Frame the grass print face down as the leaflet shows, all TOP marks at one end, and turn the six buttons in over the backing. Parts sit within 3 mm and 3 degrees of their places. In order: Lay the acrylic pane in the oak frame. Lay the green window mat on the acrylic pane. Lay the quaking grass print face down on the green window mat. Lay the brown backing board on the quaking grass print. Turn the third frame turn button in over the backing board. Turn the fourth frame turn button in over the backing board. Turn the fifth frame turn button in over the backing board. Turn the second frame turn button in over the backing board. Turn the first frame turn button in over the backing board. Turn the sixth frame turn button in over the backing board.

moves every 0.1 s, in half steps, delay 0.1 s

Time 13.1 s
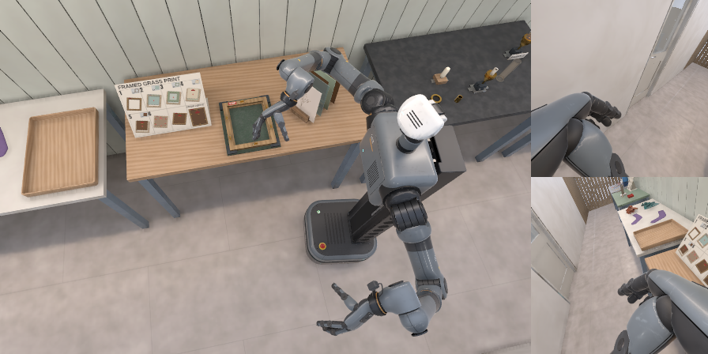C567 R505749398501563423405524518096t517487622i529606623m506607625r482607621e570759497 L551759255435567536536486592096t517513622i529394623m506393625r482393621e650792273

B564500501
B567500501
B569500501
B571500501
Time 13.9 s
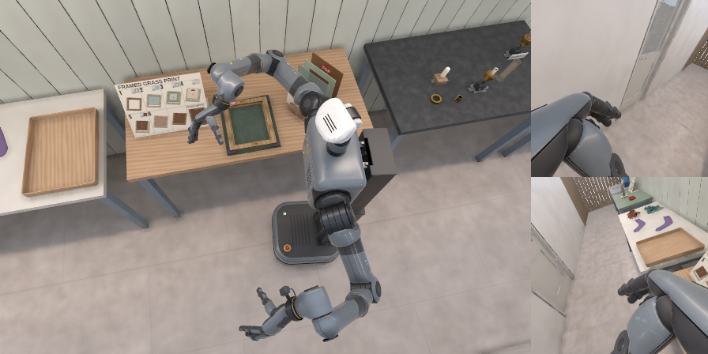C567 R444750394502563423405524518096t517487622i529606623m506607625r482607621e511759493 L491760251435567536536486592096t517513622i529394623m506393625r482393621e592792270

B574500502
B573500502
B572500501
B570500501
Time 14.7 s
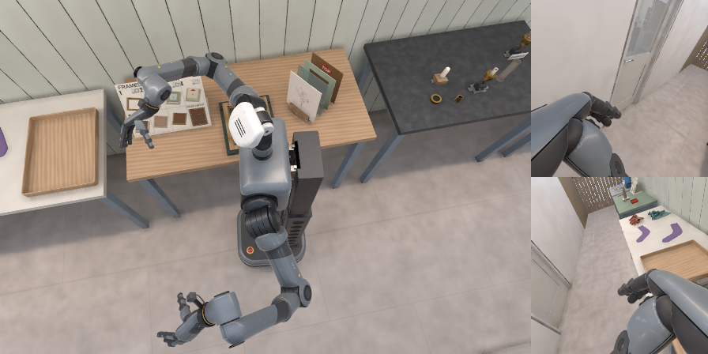C567 R380750388503563423404524517096t517487622i529606623m506607625r482607621e441759488 L427760246435567535535486593096t517513622i529394623m506393625r482393621e525792265

B555500501
B551500501
B546500501
B541500501
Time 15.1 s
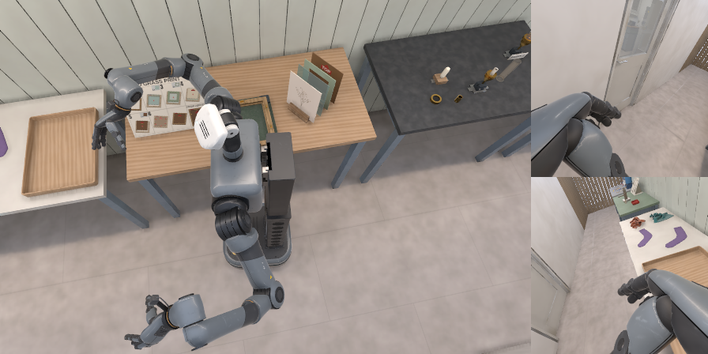C567 R357750387503563423404525516096t517487622i529606623m506607625r482607621e419759486 L405760244435567535535486593096t517513622i529394623m506393625r482393621e503792264

B537500500
B532500500
B526500500
B520500501
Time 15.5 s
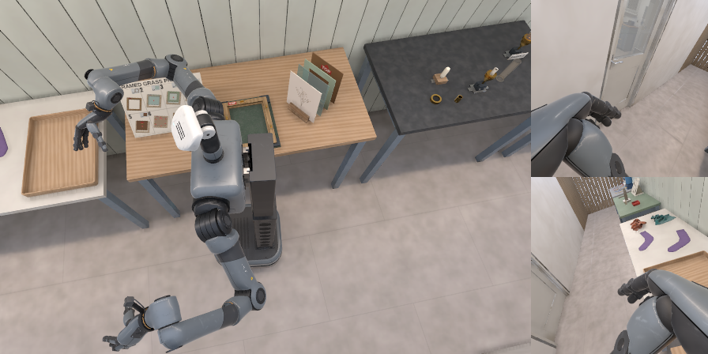C567 R344750385503563423404525516096t517487622i529606623m506607625r482607621e407759485 L392760243435567535535486593096t517513622i529394623m506393625r482393621e491792263

B515500500
B509500500
hold
B500500496
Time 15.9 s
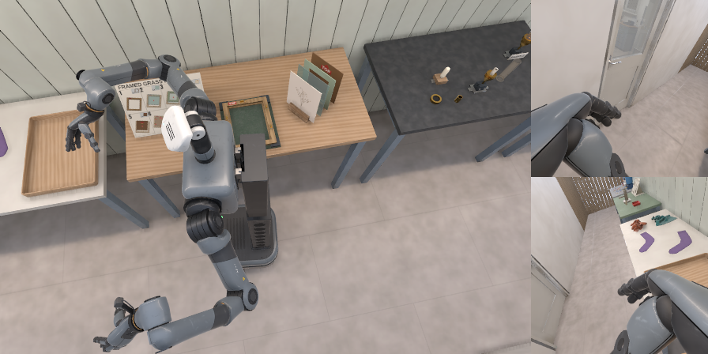C567 R339750385503563423404525516096t517487622i529606623m506607625r482607621e400759485 L387760243435567535535486593096t517513622i529394623m506393625r482393621e485792263

B500500491
B500500483
B500500477
R497502502 L495500504 B500500471
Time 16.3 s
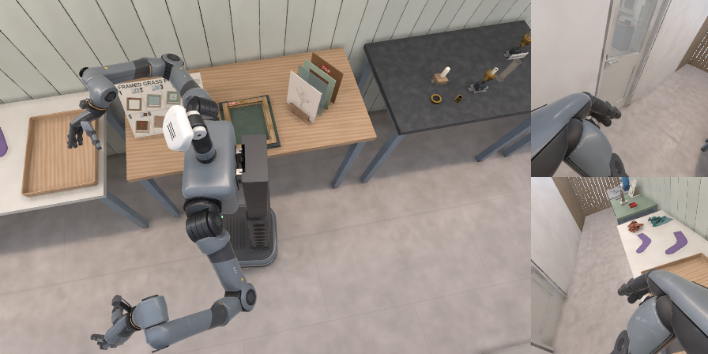C567 R340749390500563423405524520096t517487622i529606623m506607625r482607621e405759487 L383760246436567538538486591096t517513622i529394623m506393625r482393621e480792262

R498500504 B500500466
B500500460
B500500455
R503500500 L500500500 B500500450
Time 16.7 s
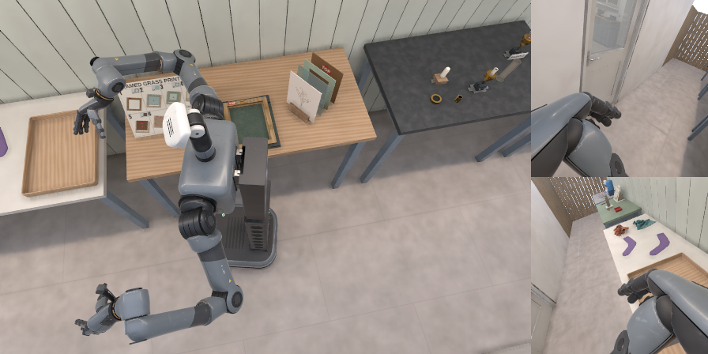C567 R342749403492563423408524529096t517487622i529606623m506607625r482607621e415759492 L370760255440567544547486587096t517513622i529394623m506393625r482393621e471792261

R501500502 B500500445
L498500501 B500500441
B500500436
R501500502 B500500432
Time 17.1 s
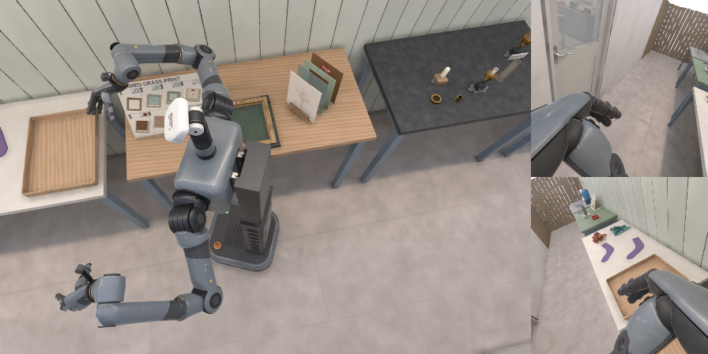C567 R349749423479563425414524544096t517487622i529606623m506607625r482607621e435759499 L352760273448567553561486578096t517513622i529394623m506393625r482393621e453792262

B500500428
L501500502 B500500425
B500500422
B500500419
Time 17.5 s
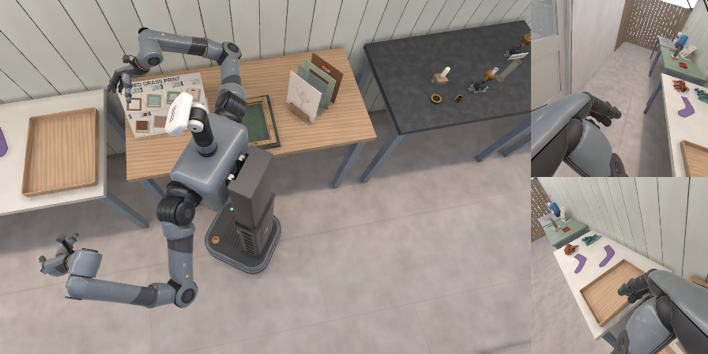C567 R363749447464563432425524562096t517487622i529606623m506607625r482607621e462759502 L333760300461567563577486563096t517513622i529394623m506393625r482393621e430792267

R501500502 B500500417
B500500415
L501498502 B500500414
B500500413
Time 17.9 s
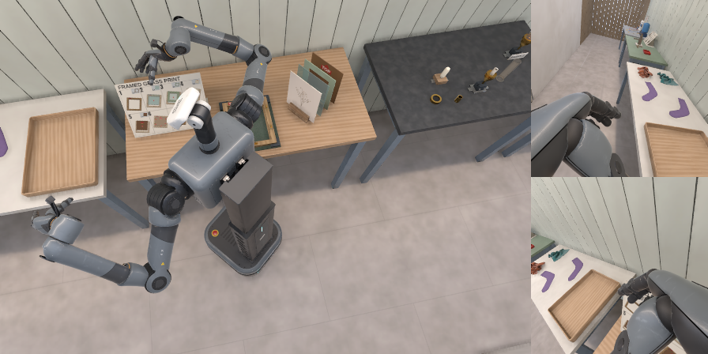C567 R385750470448563443443524578096t517487622i529606623m506607625r482607621e495759499 L320760335478567571590486542096t517513622i529394623m506393625r482393621e406792279

B499500413
B499500413
B500500413
B501500414
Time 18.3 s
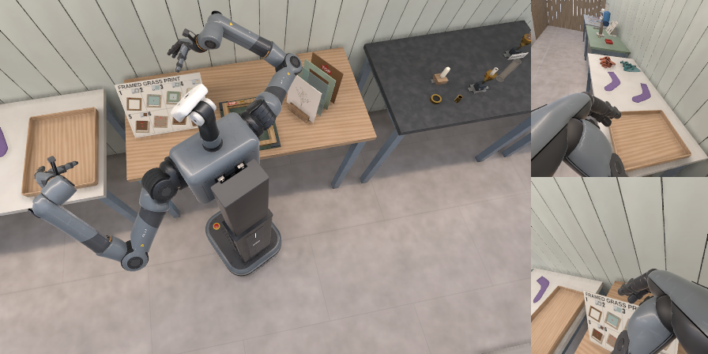C567 R413750487435563458465524590096t517487622i529606623m506607625r482607621e527759487 L316760374497567574597486518096t517513622i529394623m506393625r482393621e384792297

B500500416
B500500418
B500500420
L500500497 B500500423
